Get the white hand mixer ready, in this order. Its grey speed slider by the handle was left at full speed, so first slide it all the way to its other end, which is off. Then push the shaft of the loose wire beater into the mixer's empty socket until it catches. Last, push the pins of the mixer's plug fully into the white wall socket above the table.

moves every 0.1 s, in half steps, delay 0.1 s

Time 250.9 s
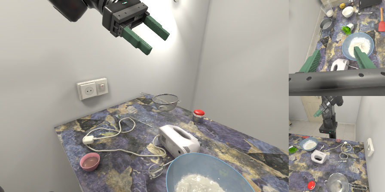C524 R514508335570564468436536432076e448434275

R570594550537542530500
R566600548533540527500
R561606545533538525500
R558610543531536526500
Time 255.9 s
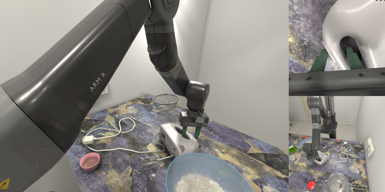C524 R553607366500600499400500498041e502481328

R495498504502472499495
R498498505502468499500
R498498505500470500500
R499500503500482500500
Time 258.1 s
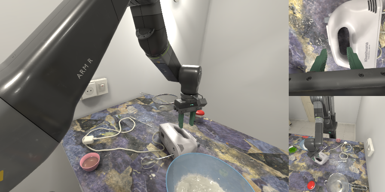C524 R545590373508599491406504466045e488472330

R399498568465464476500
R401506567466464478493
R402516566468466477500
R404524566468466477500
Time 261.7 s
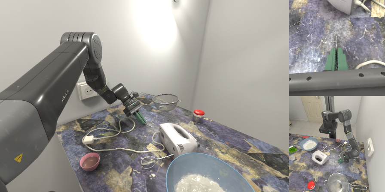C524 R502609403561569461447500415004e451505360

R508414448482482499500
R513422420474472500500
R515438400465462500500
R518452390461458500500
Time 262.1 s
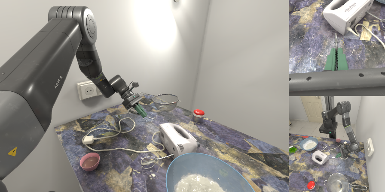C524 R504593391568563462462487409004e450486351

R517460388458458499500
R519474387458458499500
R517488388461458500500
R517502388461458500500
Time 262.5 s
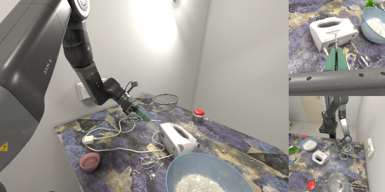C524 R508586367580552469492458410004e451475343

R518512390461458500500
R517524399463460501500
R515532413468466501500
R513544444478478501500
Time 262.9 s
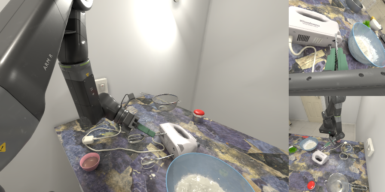C524 R512591343588544482519432429004e458475343

R513552475490490502500
R510548493
R506534498500500500500
R502518499
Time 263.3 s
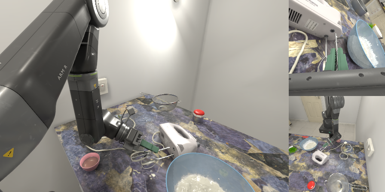C524 R514600340588544484523429433004e463485349

hold
hold
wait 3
R500498496
hold
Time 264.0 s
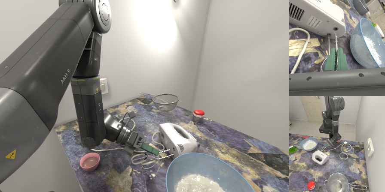C524 R514601340589544484523429433004e463486349

hold
hold
R512498502
R522498506
R524500505
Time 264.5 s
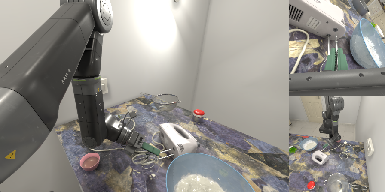C524 R517601340589544484523429433004e466485349

R517500504
R514498503
R512498503
hold
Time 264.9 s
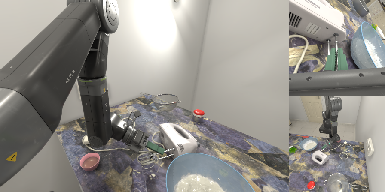C524 R520601342589544484523429433004e469486348

hold
hold
R501498497500498500512
hold
hold
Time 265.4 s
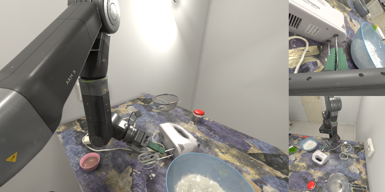C524 R521601342589544485523429433004e469486348

hold
hold
hold
R494488507
R487472521
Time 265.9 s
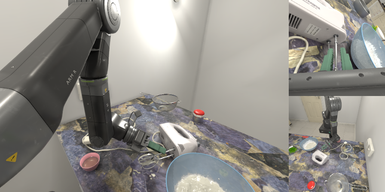C524 R521601342589544485523429434016e469485348

R488452527507506501508
R497438523517516504500
R506446513527528506522
R510468502535536506500
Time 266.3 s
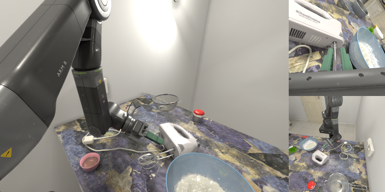C524 R519590347585548480517438424016e463473341

R512486497543542508536
R515494494545544509500
R515498494545544509540
R514500496543544510535
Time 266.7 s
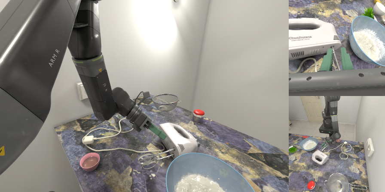C524 R522588347574561472492466406050e466467335

R512500497543544510523
R512502497543544510500
R514502496543544510506
R512504497543544510500
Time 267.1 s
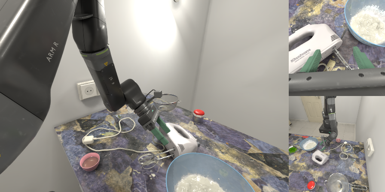C524 R525589347561574471465492406079e470463329

R513504499545544509503
R513504499544544507500
R513506499543544508500
R513508501543542510500
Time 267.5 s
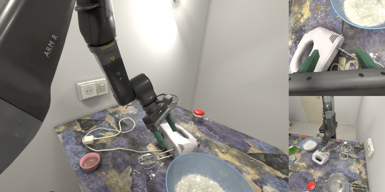C524 R528590347546587481433520429082e475460323

R514508503543542510500
R513506501543544510500
R512506502541540508500
R512504502535534506500
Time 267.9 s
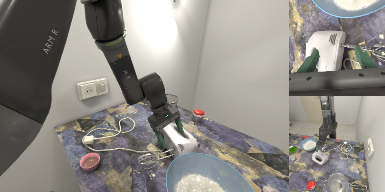C524 R531592348537593495415532458082e480458318

R510502502528528505500
R504502500521520504500
R502502499512510503500
hold
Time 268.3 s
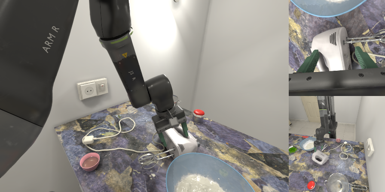C524 R533593348534594506408534481082e482457316

hold
R499498498
hold
R501504497
R502516499
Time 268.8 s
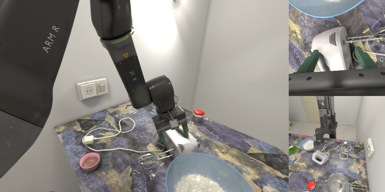C524 R533593348533594507408534482082e483457316

R502524499
R502524499
R501518497
R500512496
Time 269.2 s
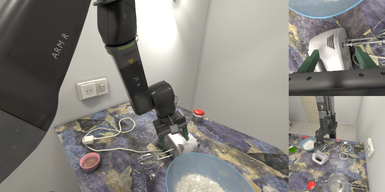C524 R533599348533594506408534481082e486461319

R500510496
R498512496
R501510497500500500492
R504508498
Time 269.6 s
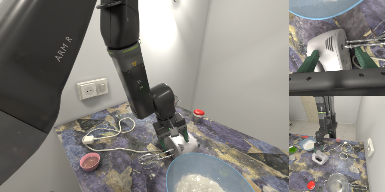C524 R534600348534594507408535482082e488462319

R506508499500500500489
R506508498500500500500
R506510498499502498495
R506510498500504496500
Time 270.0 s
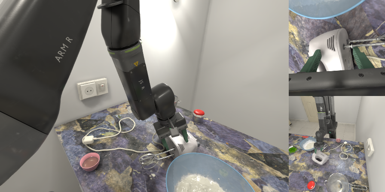C524 R535599349537593507409538483068e489462318

R506510498500502496495
R506510498501502497500
R504510498501504497496
R506510498500504496500
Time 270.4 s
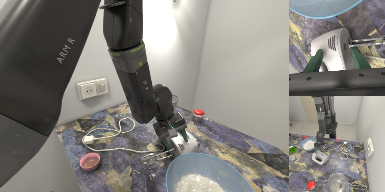C524 R536599349541591508410542485061e490462318

R506510498500504496495
R508510499500504496500
R506510498499502498500
hold
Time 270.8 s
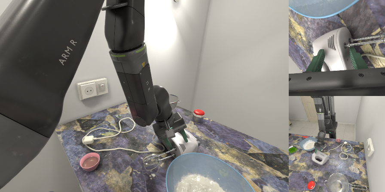C524 R537599349546589507412546487056e491463318

hold
hold
R501502497499500503504
R500496496497500503516
R497496497498492510500
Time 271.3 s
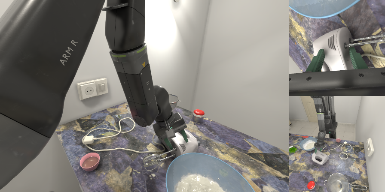C524 R537599349545589507412545487056e491463318

R491498500497484514500
R493498499498486510500
hold
hold
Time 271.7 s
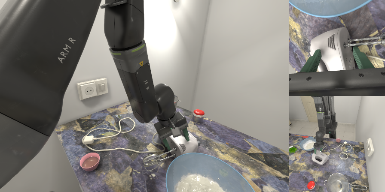C524 R536599349538592509411539479072e490462317

R499500498
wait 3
R503498497501500502494
R506500493
R504508494
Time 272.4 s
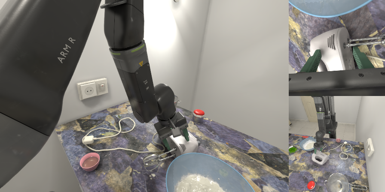C524 R536599349537592509410539479072e490462317

R500514496500500500496
R501514497
R500514496498500501495
R503514497499502498500
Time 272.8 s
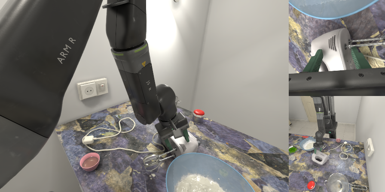C524 R537599349539592510411540479063e492462317

R504516498499502498494
R506514498501502497500
R504516498501502497500
R506516498499504498500
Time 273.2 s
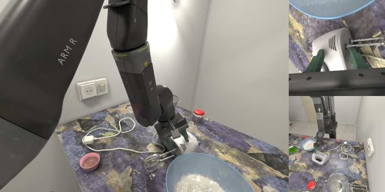C524 R537599349543589511413545481057e493463316

R506514498499504498500
hold
hold
R503514497497500503500
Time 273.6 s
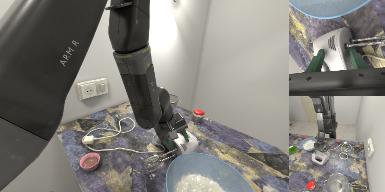C524 R538599349546588510413547483057e494463316

hold
hold
R503514497499502503496
hold
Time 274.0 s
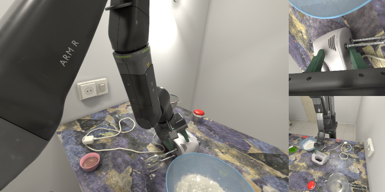C524 R538599349546588510413547483057e494463316

R503514497498502501500
R506514498
hold
hold
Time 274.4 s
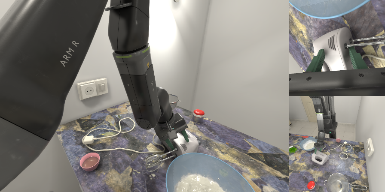C524 R538599349547588510414548484055e494464317

hold
R497504497498500501505
R495492498499502503500
R492480497502510506500
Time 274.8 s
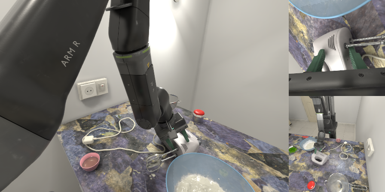C524 R538599349547588509414548484053e493463317

R491472495507520506489
R488480488513536510500
R485490487517548514469
R485494487518556516500
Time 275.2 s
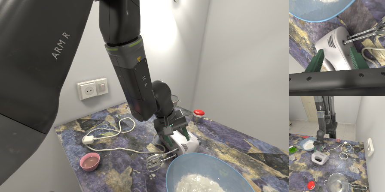C524 R536595348542591506409541510037e487459316

R483496486518558516486
R481498486521556517500
R483498486521556517500
R483498486520558515500
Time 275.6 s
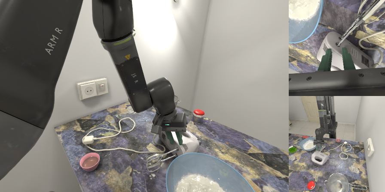C524 R532594345531595505421523557023e483457316

R484500487520558515500
R484502487520556515500
R486506489518552516497
R489520490515544513500
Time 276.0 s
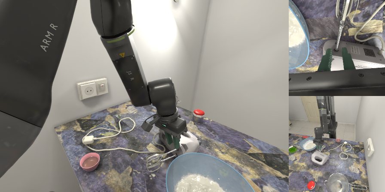C524 R529595343523597507446507584023e483456315

R491532493511532510500
R494538496507516506500
R499534498
R499520498
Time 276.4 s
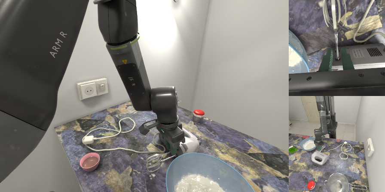C524 R528603342519598509459500591020e486461318

R499504498500500500500
hold
hold
R500500500500500500480
hold
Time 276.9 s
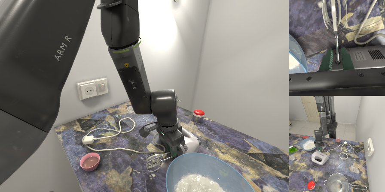C524 R528603342519598509459500591020e487461319

hold
hold
hold
hold
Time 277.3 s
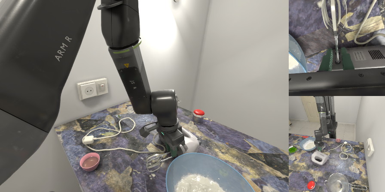C524 R528603342519598509459500591004e487461319

hold
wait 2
R499498498498500501500
R499496498497500503500
R497496497498500505500
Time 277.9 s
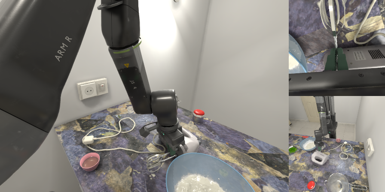C524 R528603342519598508459500591004e487461319

R497496497500500504500
R495498498
R495498498
hold
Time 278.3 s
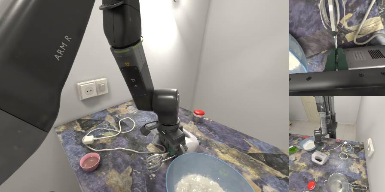C524 R528603342516598507460500592004e486461319

R497498497
hold
R499498498498498501500
R499498498
